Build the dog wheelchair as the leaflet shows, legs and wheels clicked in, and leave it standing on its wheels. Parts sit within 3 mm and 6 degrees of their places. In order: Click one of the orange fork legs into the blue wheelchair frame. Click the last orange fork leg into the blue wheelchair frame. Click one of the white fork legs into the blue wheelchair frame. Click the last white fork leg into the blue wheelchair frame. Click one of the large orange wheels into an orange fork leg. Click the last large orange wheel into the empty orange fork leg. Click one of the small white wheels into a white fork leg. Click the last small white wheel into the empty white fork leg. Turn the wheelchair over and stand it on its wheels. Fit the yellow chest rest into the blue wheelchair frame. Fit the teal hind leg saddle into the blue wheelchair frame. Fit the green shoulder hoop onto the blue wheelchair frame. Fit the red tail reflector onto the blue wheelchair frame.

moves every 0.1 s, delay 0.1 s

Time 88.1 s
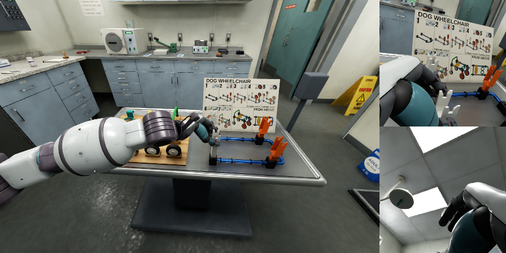C536 R648553326422486561517401499050t522523653i530593655m506593655e615642233 L527594355572570500495506400032t528467653i536414655m509416654e376581298 E503536

Lt499499500i499500500m500500499
Lt499501500i499498500m500498500
Lt498507500i499494500m500493500
Lt496509500i498492499m500491500
Lt495507500i499495499m500493500
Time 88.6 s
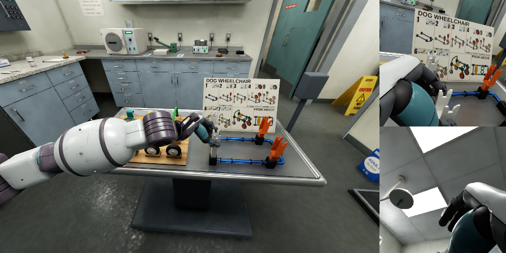C536 R648553326422486561517401499050t522523653i530593655m506593654e615642233 L527594355572570500495505400037t527470653i535412655m509413654e376582298 E503536

Lt496502501i499500500m500498501
L499498500t498502501i500499501m500499501
L492489500t499502500e493489499
L483481500t499497500i500501500m500501500e485482495
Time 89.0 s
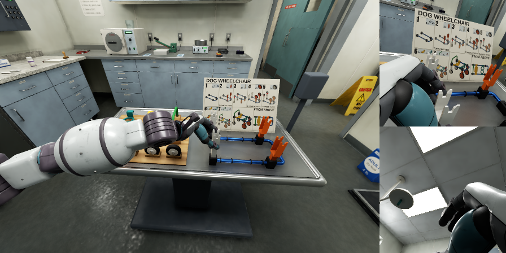C536 R648553326422486561517401499050t522523653i530593655m506593655e615642233 L527594355572570500495505400049t522476653i534408655m509407654e376582298 E503536

L469480502500500501500t500494500i500506500m500505500e475479486
L457485503t500495500e467479476
L450492505500500501500t500495500i500506500m500505500e462480469
L447498506t500500499i500501500m500501500e463481465
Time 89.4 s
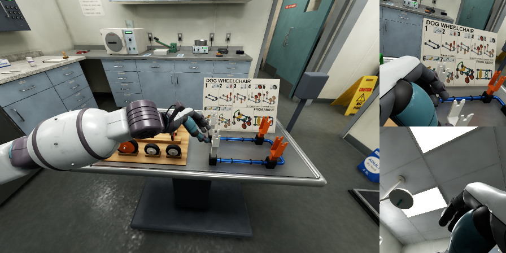C536 R648553326422486561517401499050t522523653i530593655m506593655e615642233 L514587356571570500495506400042t522473653i534411655m509410655e366573292 E503536

L446500506500500502500t500491498i499505499m500504499e465481463
L445500506t500499500i500502500m500502500e468480462
L446500506499500502500t500497499i500503499m500503499e470481462
L446500506t501488497i499507498m500507498e474481463
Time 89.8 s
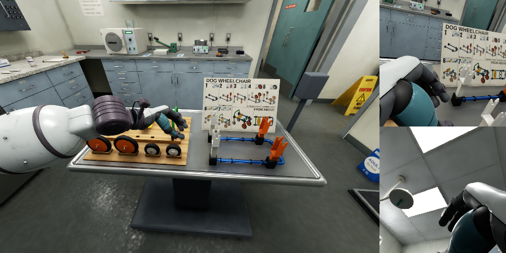C536 R648553326422486561517401499050t522523653i530593655m506593655e615642233 L491586358569572501495506400032t522467652i533416654m509414654e351565276 E503536

L446500506t500499500i500501500m500501500e476483462
L445501506500499502500t500493499i500503499m500503499e480484464
L446501506t499508502i501495501m500497501e482485465
L447500506500500502500m500498501e485485468
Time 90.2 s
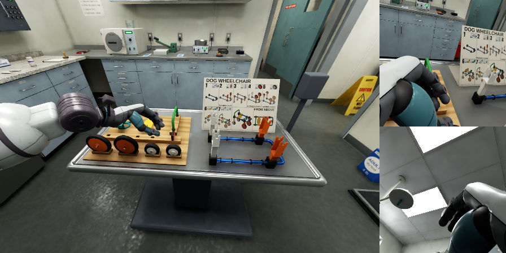C536 R648553326422486561517401499050t522523653i530593655m506593655e615642233 L467586361568573501495505400025t522463652i533419654m509417653e340557260 E503536

L446501506499500502500
L446500506t500503501
L446500506500500502500
L446500506500500502500
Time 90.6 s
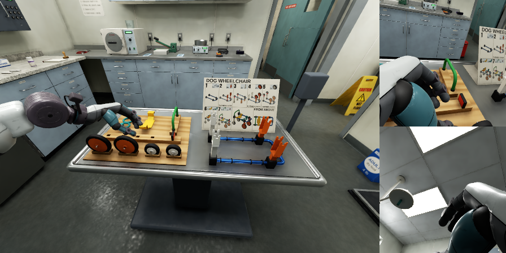C536 R648553326422486561517401499050t522523653i530593655m506593655e615642233 L444587363566575500496504400033t521469653i534415654m509415654e334552246 E503536

L446500506
L447502506500500502500
L447504506500499502500
L447507506499499502500
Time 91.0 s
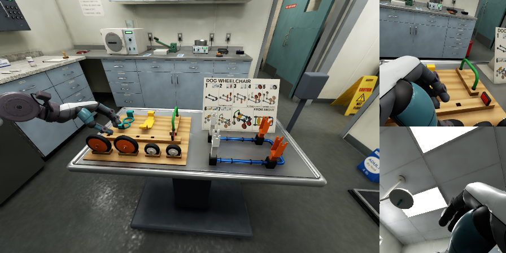C536 R648553326422486561517401499050t522523653i530593655m506593655e615642233 L420587366564577501496505400034t521469653i534415654m509415654e332548237 E503536

L447509506500500502500
L449510506500500502500
L458510505
L471509503
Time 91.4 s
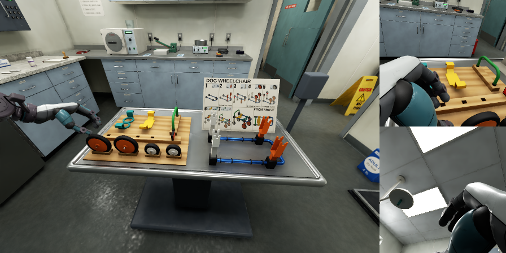C536 R648553326422486561517401499050t522523653i530593655m506593655e615642233 L397590368562578501496504400034t521469653i534415654m509415654e330546232 E503536

L485505501500500501500
hold
L500500500
hold
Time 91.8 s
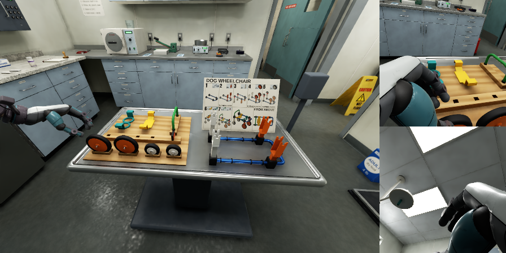C536 R648553326422486561517401499050t522523653i530593655m506593655e615642233 L389593369562579500496504400034t521469653i534415654m509415654e330546231 E503536

L501502500
L504508501
L508515501
L511520500
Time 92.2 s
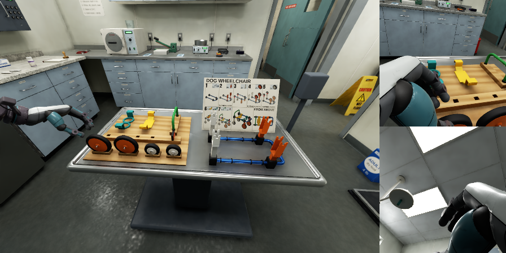C536 R648553326422486561517401499050t522523653i530593655m506593655e615642233 L390594369562579501496504400034t521469653i534415654m509415654e330547232 E503536

L513520500t500497500m500502500
L512517500t500494500i500504500m500505500
L510514500i500507500m500508500
L506508500t500495500i500510500m500505500
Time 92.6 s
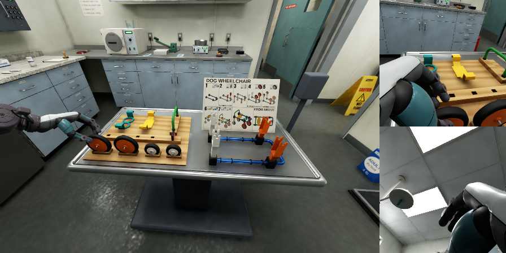C536 R648553326422486561517401499050t522523653i530593655m506593655e615642233 L395602369562579500496504400030t521467653i534416654m509417654e331549233 E503536

Lt500496500i500504500m500505500
Lt500496500i500504500m500504500
Lt500496500i500504500m500505500
Lt500495500m500505500
